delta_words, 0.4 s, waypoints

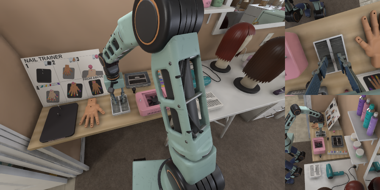R -146 542 440, 0 100 -1, -96 0 -27, 36. Base. Camera 598, 0 75 66, 100 0 0

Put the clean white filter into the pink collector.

R down 12 tipaway 0 B500500500
